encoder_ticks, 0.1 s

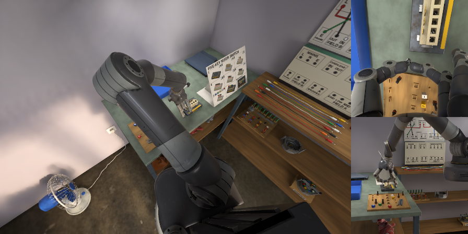R joints -41 49 -58 117 58 40 90, 610 -78 83, 24 -13 -96, -91 -36 -18, 3, tips 0 -16 158, 30 100 175, 0 11 161, -30 95 176. Torso joints 769. Camera 20 135 829, 54 -18 -82, -31 -95 0
1579,2604,1393,3375,2707,2504,3077,3,0,-16,158,30,100,175,0,11,161,-30,95,176,769

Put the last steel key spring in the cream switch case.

1660,2596,1403,3358,2700,2513,3011,0,0,-10,155,30,100,175,0,3,156,-30,94,177,769
